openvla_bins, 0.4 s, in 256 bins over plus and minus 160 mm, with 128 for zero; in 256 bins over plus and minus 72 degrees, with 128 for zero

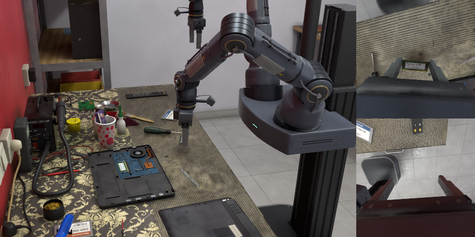R 80 -357 2006, -1 91 41, -23 -40 89, 110. L 28 70 1548, -1 91 41, -7 41 -91, 67. Base. Camera 747, 1 -91 -41

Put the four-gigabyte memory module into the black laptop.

128 128 128 128 128 128 255 109 121 110 130 84 104 147 128 128 128
